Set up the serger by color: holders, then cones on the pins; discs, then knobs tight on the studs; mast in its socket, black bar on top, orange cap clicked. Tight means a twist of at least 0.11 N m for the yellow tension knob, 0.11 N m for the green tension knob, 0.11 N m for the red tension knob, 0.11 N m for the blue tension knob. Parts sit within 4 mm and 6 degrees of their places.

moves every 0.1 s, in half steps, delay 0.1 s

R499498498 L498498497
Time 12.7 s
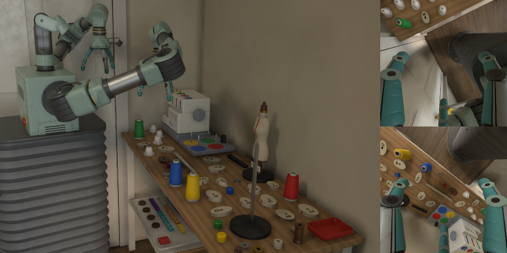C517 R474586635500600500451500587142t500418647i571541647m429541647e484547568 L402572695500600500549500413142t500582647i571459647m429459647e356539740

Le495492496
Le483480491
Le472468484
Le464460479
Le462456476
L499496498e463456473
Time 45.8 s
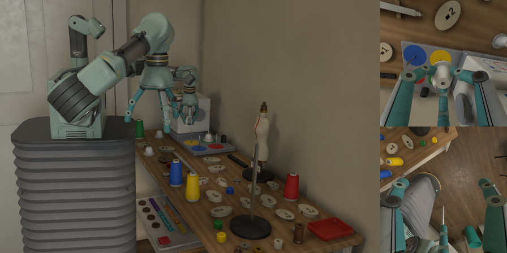C517 R480576507500600500439500421142t500418647i571541647m429541647e435552465 L505640723501600506411498545029t500522647i521489646m482489646e437573740

L591510469496508500500
L615514462494510501500
L628514456494512501500
L630516457494512501500
L616514461494512501500t501487494m512509494
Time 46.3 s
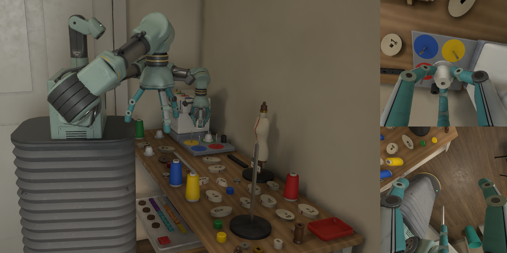C517 R480576507500600500439500421142t500418647i571541647m429541647e435552465 L523642717500600503413498550029t500522647i521489646m482489646e457575728

L595510468495510499500
L559506478
hold
L510500497
hold
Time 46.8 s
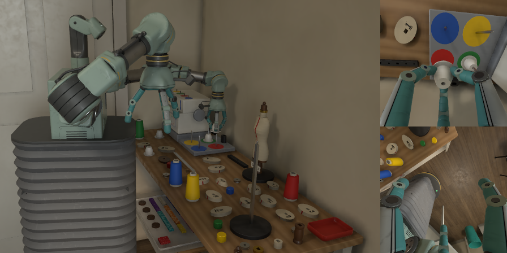C517 R480576507500600500439500421142t500418647i571541647m429541647e435553465 L539644712500600500416499554029t500522646i520489646m481490646e468577717

L498498501
hold
R497498499 L498500501
L502510503
L506522506
L505540504
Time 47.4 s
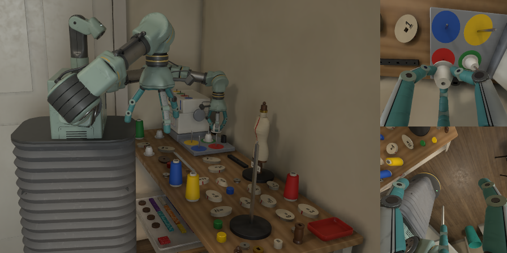C517 R480576507500600500439500421142t500418647i571541647m429541647e435553465 L539645712500600501416500554029t500522646i520489646m481490646e469578717

L504552502
L500562500
L498566501
L498566501t501486494i484510492m511507495
L498564501
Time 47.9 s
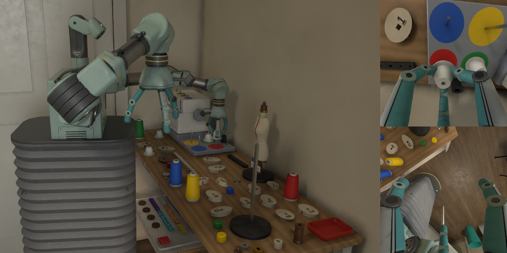C517 R480576507500600500439500421142t500418647i571541647m429541647e435553465 L540656713500600500416500554029t500523646i521489646m482490645e471585715

L498552501
L498538501
L498522501
hold
hold
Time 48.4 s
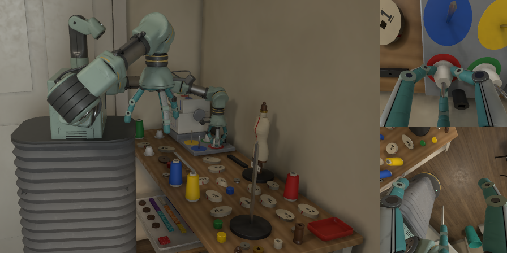C517 R480576507500600500439500421142t500418647i571541647m429541647e435553465 L540664713500600500416500554029t500523646i520489646m481490646e471590714

hold
Lt500493497i492505496m506504497
Lt500501500i500501500m501500500
Lt500502500i501499500m499499500
Lt500502500i502499500m498499500
Lt500503500i503498500m497498500
Lt500508500i507495500m493496500
L497498502i508494500m493496500
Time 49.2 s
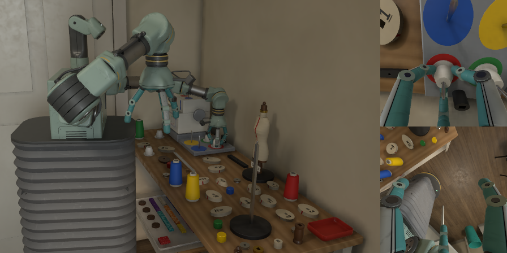C517 R480576507500600500439500421142t500418647i571541647m429541647e435553465 L540665713500600500416500554035t500527647i523488646m479488646e471590714

Li508494501m492495501
Li503498501m496497501
Li499500500
L497484499i498501500
L497460499
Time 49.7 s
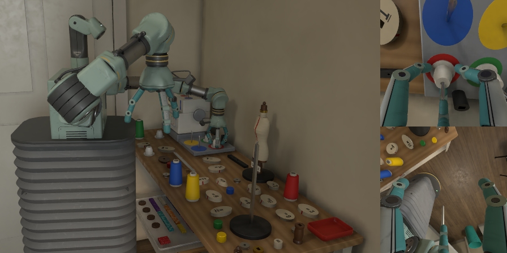C517 R480576507500600500439500421142t500418647i571541647m429541647e435553465 L540665713500600500416500554051t500533647i530483647m471483647e471589714

L497432499500502500500
L497410499500504500500
L482404497500520500500
L455410492500542500500
L422424486498560501500
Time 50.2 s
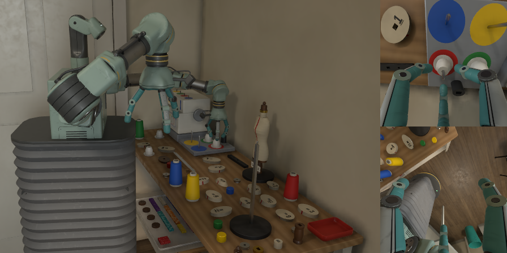C517 R480576507500600500439500421142t500418647i571541647m429541647e435553465 L539652713500600501419500558051t500533647i529483646m471483647e468580718

L395440481498564501500
L378454480498564501500
L372462477500564500500
L378470475501560502500
L393474478499554503500
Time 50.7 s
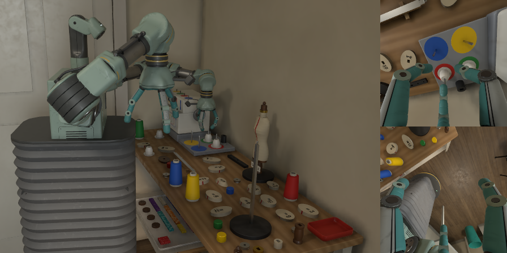C517 R480576507500600500439500421142t500418647i571541647m429541647e435553465 L520641709501600501450500586051t500533647i529483646m471483647e451573732

L421482485499540503500e449480528
L453488491e470486516
L476494496
hold
hold
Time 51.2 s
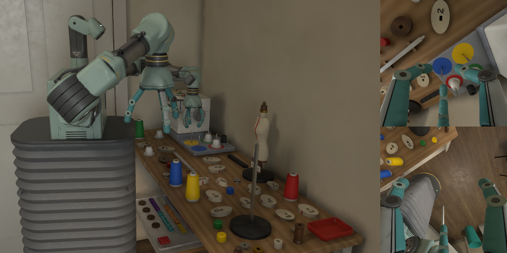C517 R480576507500600500439500421142t500418647i571541647m429541647e435552465 L507638706500600501469500595051t500533647i529483646m471483647e444571736

hold
hold
B499499505
B496495518
B492489537
B489483554
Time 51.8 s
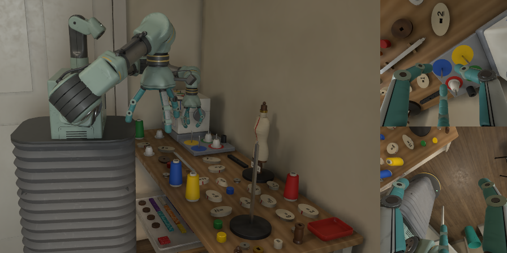C517 R482576508500600500441500419142t500418647i571541647m429541647e440553465 L504639708499600500467500594051t500533647i529483646m471483647e437571736

B487480564
B487480566
B488482560
B491486546
B494492527
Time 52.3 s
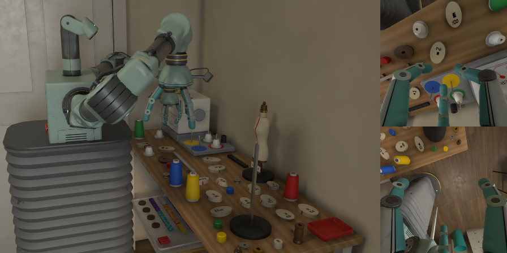C517 R495576517500600500459500409142t500418647i571541647m429541647e463552467 L475638717500600500448500585051t500533647i529483646m471483647e404571731

hold
hold
hold
hold
hold
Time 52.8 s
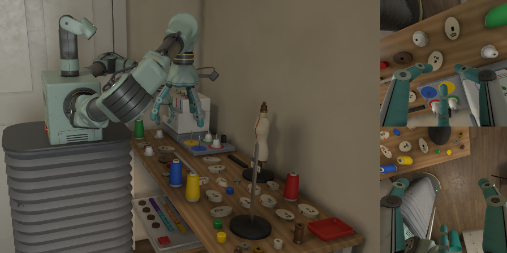C517 R497576519500600500462500407142t500418647i571541647m429541647e465553467 L471639719500600500445500584051t500533647i529483646m471483647e402571731

hold
hold
hold
hold
L495512526500512500500
L491526555500526500500
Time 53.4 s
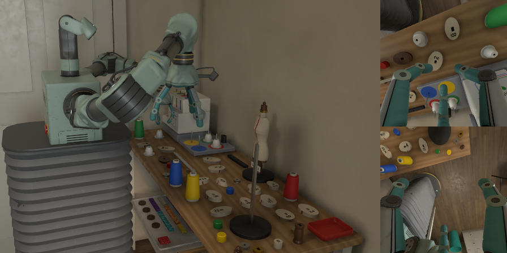C517 R497576519500600500462500407142t500418647i571541647m429541647e465553467 L471639719500600500445500584051t500533647i529483646m471483647e402571731

L485544591500542500500
L484554613499552498500
L481562628499558498500
L482564632499562498500
L482566632500564500500
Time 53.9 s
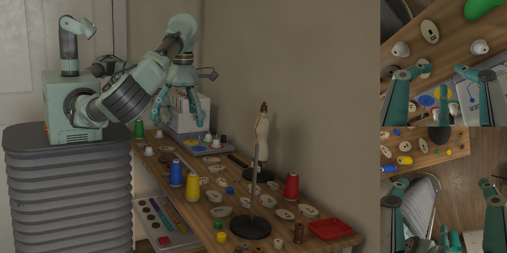C517 R497576519500600500462500407142t500418647i571541647m429541647e465553467 L468648737500600500471500596051t500533647i529483646m471483647e399576732

L482564630502562499500
L483556615502556499500
L486546597502546499500
L489528563502532499500
hold
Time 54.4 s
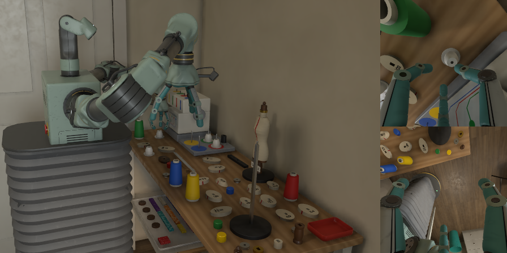C517 R497576519500600500462500407142t500418647i571541647m429541647e465553467 L466659760500600499508501600051t500533647i529483646m471483647e404582731

L497502511
hold
hold
hold
L497522502
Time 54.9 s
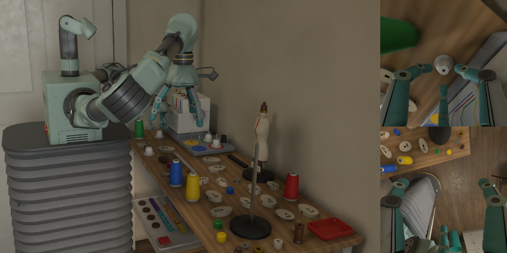C517 R497576519500600500462500407142t500418647i571541647m429541647e465553467 L465661762500600500513500599051t500533647i529483646m471483647e405583731

L493544504
L493560504
L494558501
L497540499
hold
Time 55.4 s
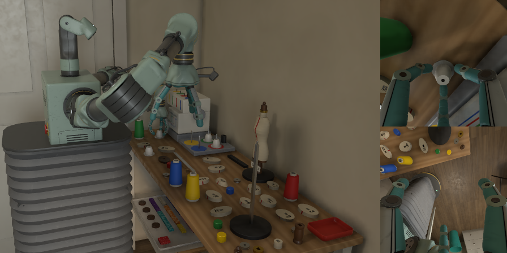C517 R497576519500600500462500407142t500418647i571541647m429541647e465553467 L465670763500600500513500599051t500533647i529483646m471483647e407588730

hold
L497498499
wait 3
Lt500496500i497502500m504502500
Lt500495500i496502500m505503500
Lt500495500i496502500
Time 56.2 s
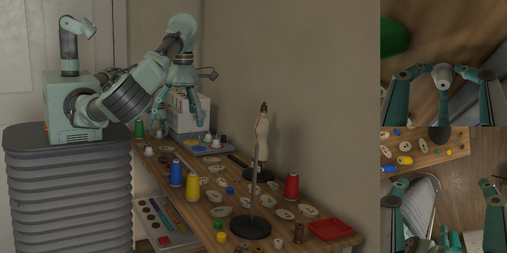C517 R497576519500600500462500407142t500418647i571541647m429541647e465553467 L465671763500600500513500599047t500531647i527484647m473484647e407589730

Lt500495500i496502500m505503500
Lt500495500i496503500m505503500
Lt500495500i496503500m505503500
Lt500498500i500501500m501501500
Lt500495498i494504497m507504497
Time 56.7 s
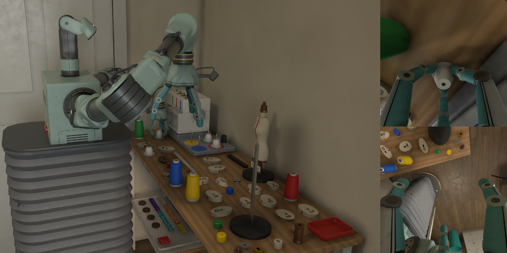C517 R497576519500600500462500407142t500418647i571541647m429541647e465553467 L465671763500600500513500599036t500525647i524487647m478487648e407589730

Lt500490496i487507495m513508494
Lt500486494i482510492m518511491
L499494498500498500500
L499470494500492500500
L501444486500484500500
L503426454500472500500
L509426418500462500500
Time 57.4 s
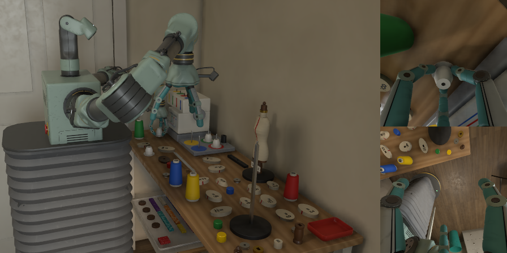C517 R497576519500600500462500407142t500418647i571541647m429541647e465553467 L465665762500600500507500600036t500525647i524487647m478487647e405585731

L513438385500458500500
L516450367500456500500e479464503
L518460359500456500500
L518466359500452500500
L525466359498448501500
